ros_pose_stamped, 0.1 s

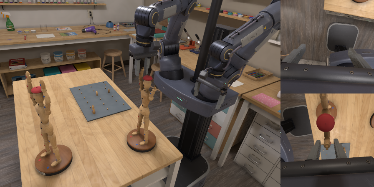R 463 56 364, 0 -2 -100, 100 -7 0, 33. L 240 256 265, 0 0 -100, 0 -100 0, 110. Base. Camera 919 642 707, -53 -67 -52, -81 58 7
right_pose: {position: {x: 0.4627, y: 0.0564, z: 0.3636}, orientation: {x: 0.731, y: 0.683, z: -0.005, w: 0.006}}
right_gripper: {position: 0.0329}
left_pose: {position: {x: 0.2402, y: 0.2561, z: 0.2652}, orientation: {x: 1.000, y: 0.000, z: -0.001, w: 0.001}}
left_gripper: {position: 0.1100}
base: {forward: 0.0000, left: 0.0000, turn_left: 0.000}

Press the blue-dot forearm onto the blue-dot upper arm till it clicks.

right_pose: {position: {x: 0.4649, y: 0.0520, z: 0.3919}, orientation: {x: 0.731, y: 0.683, z: -0.004, w: 0.005}}
right_gripper: {position: 0.0359}
left_pose: {position: {x: 0.2400, y: 0.2559, z: 0.2652}, orientation: {x: 1.000, y: 0.000, z: -0.001, w: 0.001}}
base: {forward: 0.0000, left: 0.0002, turn_left: 0.000}
